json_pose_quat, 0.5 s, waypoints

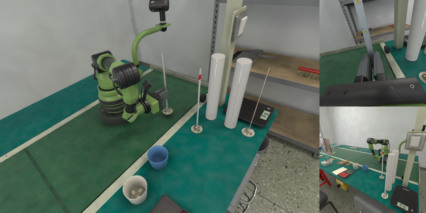R 204 121 879, 12 99 0, 99 -12 0, 9. Camera 627 -333 1313, -55 55 -63, 75 65 -9
{"arm": {"position": [0.204, 0.121, 0.879], "rotation": [0.469, -0.530, -0.468, -0.530], "gripper": 0.009}}

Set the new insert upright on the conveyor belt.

{"arm": {"position": [0.187, 0.128, 0.857], "rotation": [0.473, -0.525, -0.474, -0.525], "gripper": 0.000}}
